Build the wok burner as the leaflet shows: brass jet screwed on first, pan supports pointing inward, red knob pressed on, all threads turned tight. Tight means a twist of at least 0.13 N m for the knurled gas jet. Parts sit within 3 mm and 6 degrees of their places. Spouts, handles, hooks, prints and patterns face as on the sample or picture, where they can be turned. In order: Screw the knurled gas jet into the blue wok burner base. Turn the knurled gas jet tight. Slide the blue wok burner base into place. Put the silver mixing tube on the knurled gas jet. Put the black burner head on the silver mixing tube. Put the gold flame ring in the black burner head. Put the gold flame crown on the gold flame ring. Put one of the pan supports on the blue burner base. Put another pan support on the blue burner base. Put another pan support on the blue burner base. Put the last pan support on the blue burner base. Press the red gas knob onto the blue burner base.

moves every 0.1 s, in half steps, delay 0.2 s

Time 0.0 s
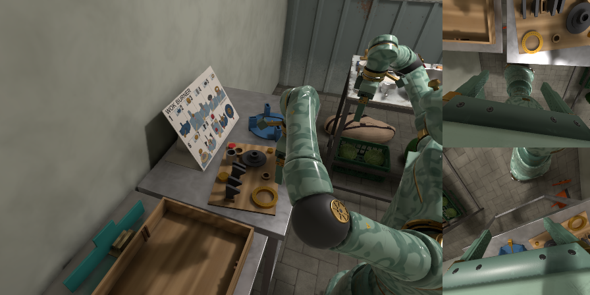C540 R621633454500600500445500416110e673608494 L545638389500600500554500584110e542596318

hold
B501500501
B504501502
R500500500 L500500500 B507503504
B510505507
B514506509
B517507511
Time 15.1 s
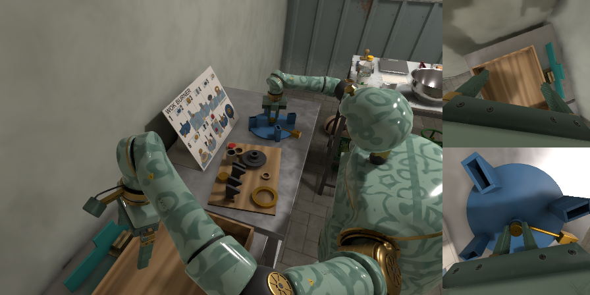C540 R559692526500600500598500479024e628639505 L452627325474594479443502582110e514596287

R504502502499614502500
R504502502498614499500
R504502502498614499500
R504502502498610499500
R504502500498598499500
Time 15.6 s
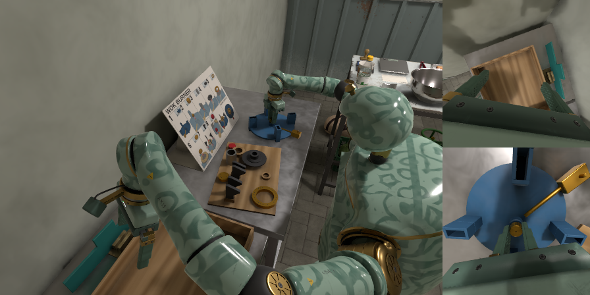C540 R559692526500600500532500405024e628640505 L452627325474594479443502582110e514596287

R504502500497580501500
R503502499497548501500
hold
hold
hold
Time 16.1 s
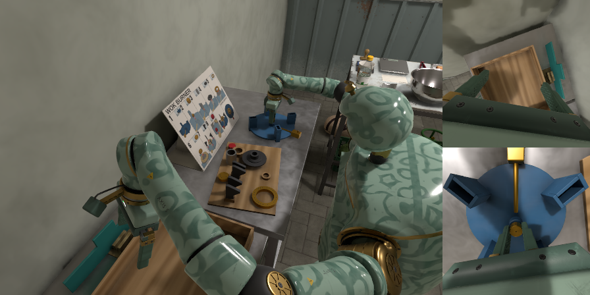C540 R559692527500600501456501410024e628641505 L452627325474594479443502582110e514596287

R503502499497500501512
hold
hold
R501500498500500500500
R501498498500484500500
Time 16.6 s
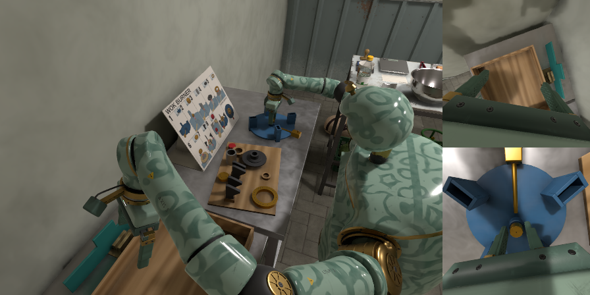C540 R559692527500600500455500411036e628641505 L452627326474594479443502582110e514596287

R501498498500454500500
R502498501500426500500
R502500501502406501500e502490501
R500500500502396501500
R500498500502392501500
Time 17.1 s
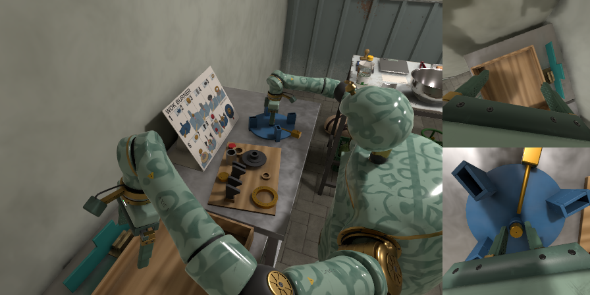C540 R559692527500600500485500401036e628641505 L452627326474594479443502582110e514596287

R501498498500392500500
R503498499500392500500
R500498500502392501500
R500498500502392501500
R500498500502392501500
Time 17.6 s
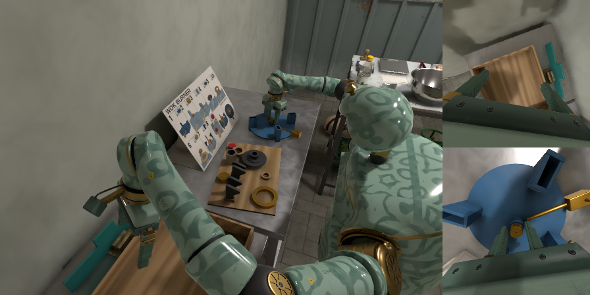C540 R559692526500600500574500433036e628640505 L452627326474594479443502582110e514596287

R502498501502392501500
R503500499500392500500
R501500498501392498500
R500498500502392501500
R500498500502392501500
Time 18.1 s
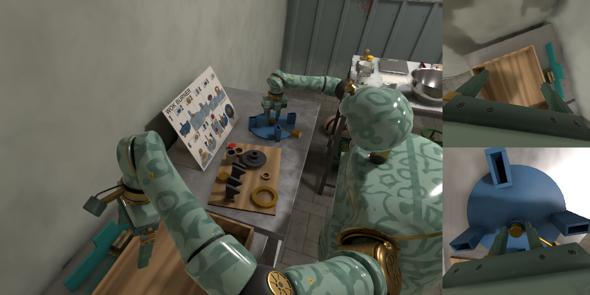C540 R559692527500600500597500526036e628639505 L452627326474594479443502582110e514596287

R503498499502392501500e502488501
R501498498500392500500
R500498500500392500500
R502500501500392500500
R502498501502392501500
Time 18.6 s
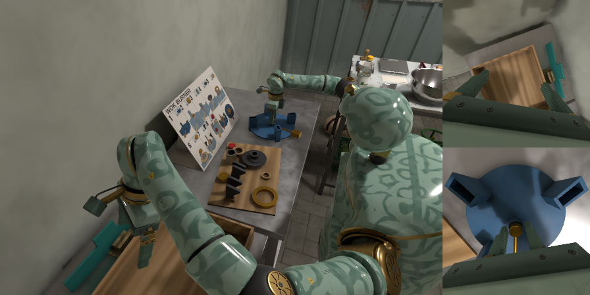C540 R559692526500600500530500595036e628637505 L452627326474594479443502582110e514596287

R500498500502392501500
R501498498500394500500
R501498498500394500500
R502498501500400500500
R502500501500412500500
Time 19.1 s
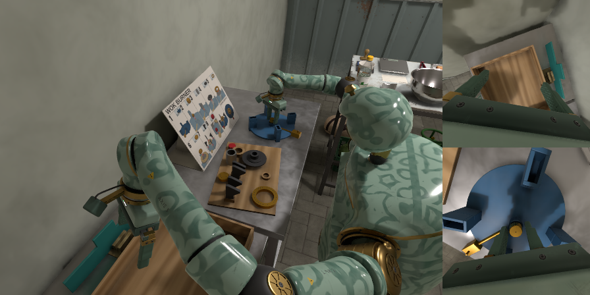C540 R559692527500600500436500577036e628637505 L452627326474594479443502582110e514596287

R501500498500438500500
R501498498502470501500
hold
R500498500500500500500
R500500500500502500493
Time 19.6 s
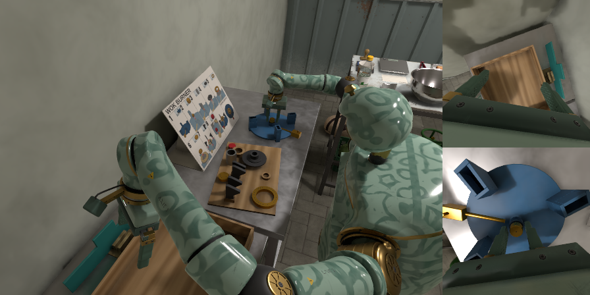C540 R559692527500600500402500521036e628637505 L452627326474594479443502582110e514596287

hold
R501500498500500500493
hold
R501498498500500500493
hold
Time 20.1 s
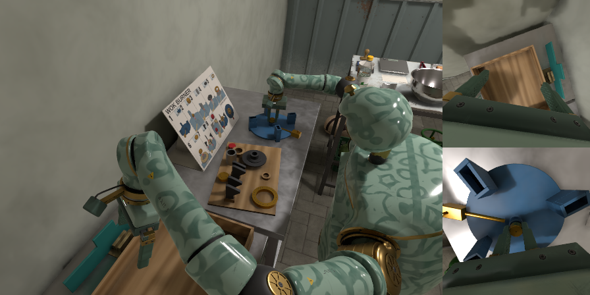C540 R559692527500600500402500521024e628637505 L452627326474594479443502582110e514596287

hold
hold
R503498499500530500500
R503498499498564499500
R502498501498588499500
R500498500498600499500
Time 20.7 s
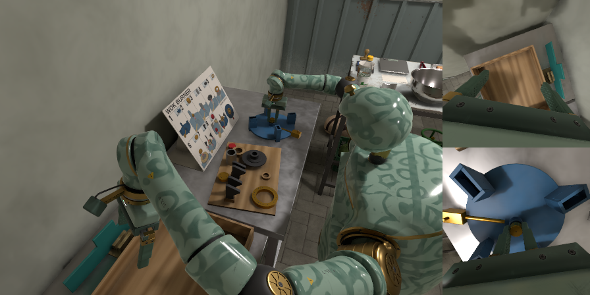C540 R559692527500600500406500535024e628637505 L452627326474594479443502582110e514596287

R500498500498606499500
R502500501498608499500e500496500
R502500501497608501500
R502500501497608501500
R502500501498608499500
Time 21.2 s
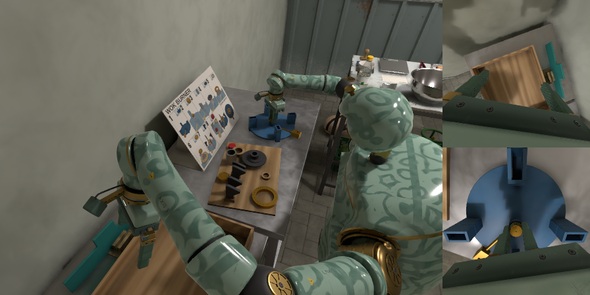C540 R559692526500600501474499596024e628637505 L452627325474594479443502582110e514596287

R502500501498608499500
R502500501497610501500
R502500501497610501500
R502500501497608501500
R502500501497608501500
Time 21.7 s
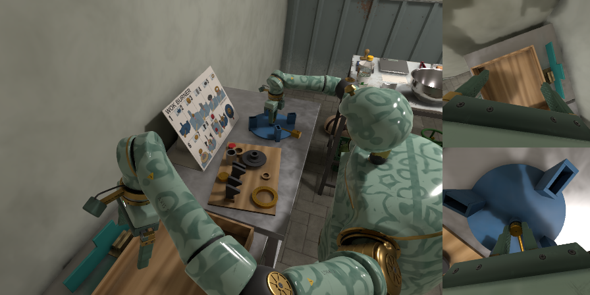C540 R559692526500600501567499574024e628638505 L452627325474594479443502582110e514596287

R504500502497608501500
R504500502499608502500
R504500502499608502500
R502500501499608502500
R502500501499608502500e503498499
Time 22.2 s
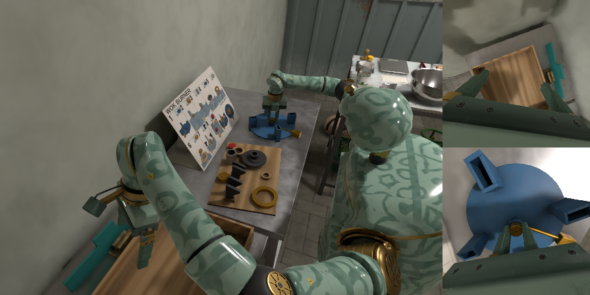C540 R559692526501600500599499484024e628639505 L452627326474594479443502582110e514596287

R502500501499610502500
R503500499499610502500
R503500499499608502500
R503500499499608502500
R503500499499606502500
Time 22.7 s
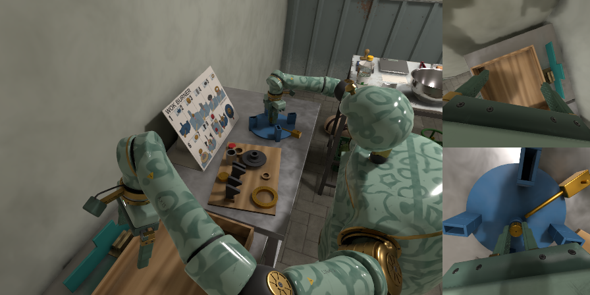C540 R559692526501600500539500408024e628640505 L452628326474594479443502582110e514596287

R503500499499594502500
R503500499500576500500
R503500499500546500500
hold
hold
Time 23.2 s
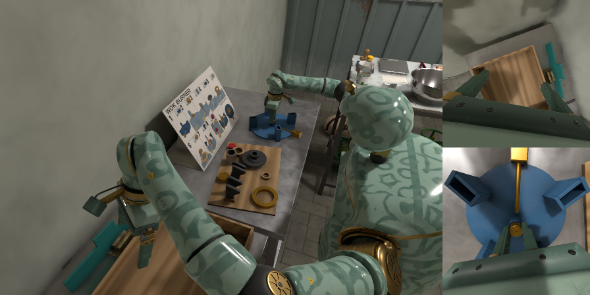C540 R559692527500600501458501409024e628641505 L452627326474594479443502582110e514596287

hold
R502500496500500500512
hold
hold
R502500501
R502500501500482500500
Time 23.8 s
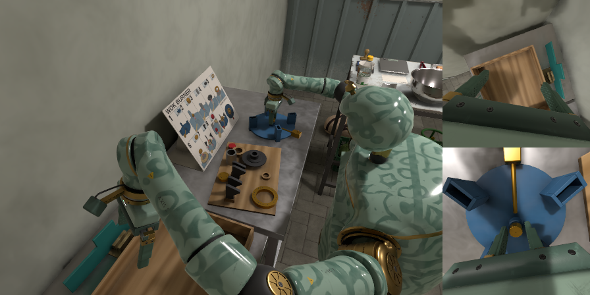C540 R559692526500600500455501411036e628641505 L452627326474594479443502582110e514596287

R500500500500452500500
R501498498500424500500
R501498498500404500500
R500498500500396500500
R500498500502392501500e502488501
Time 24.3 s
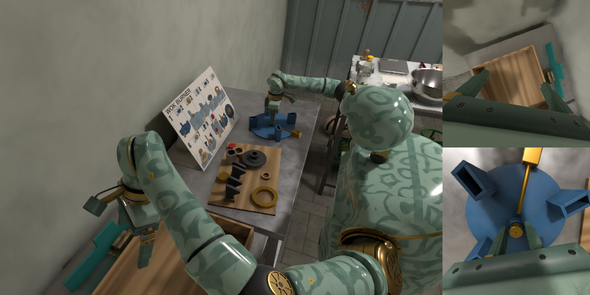C540 R559692526500600500477500403036e628641505 L452627326474594479443502582110e514596287

R500500500502390501500
R502498501500392500500
R502498501500392500500
R501498498502392501500
R501498498502392501500
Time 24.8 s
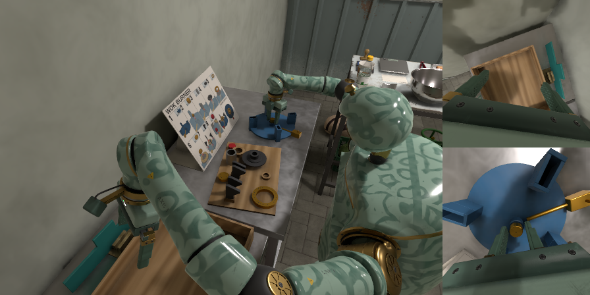C540 R559692526500600500575500434036e628639505 L452627326474594479443502582110e514596287

R500498500500390500500
R502500501500390500500
R502500501502392501500
R502498501502392501500
R501498498502392501500
